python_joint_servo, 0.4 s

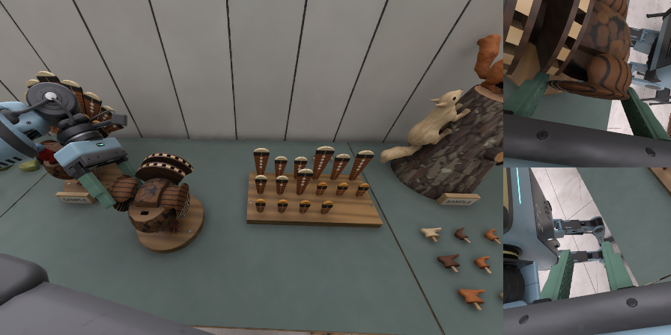R joints 113 76 -49 119 146 -94 -19, 323 -259 330, -24 68 -70, 93 -5 -36, 35. L joints 98 77 -68 103 -50 95 -43, 389 347 137, -34 -60 -72, -83 -16 53, 87. Torso joints 372. Base. Head 13 46. Camera 205 18 475, 68 16 -72, 23 -97 0
right.servo_j([1.966, 1.324, -0.850, 2.075, 2.556, -1.644, -0.338])
right.gripper.move(0.035)
left.servo_j([1.714, 1.351, -1.184, 1.789, -0.877, 1.662, -0.745])
left.gripper.move(0.087)
torso.move(0.372)
base.move(0.000, 0.000, 0.000)
head.move(0.231, 0.798)

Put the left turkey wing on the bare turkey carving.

left.servo_j([1.695, 1.340, -1.191, 1.780, -0.881, 1.652, -0.764])
left.gripper.move(0.077)
head.move(0.233, 0.798)
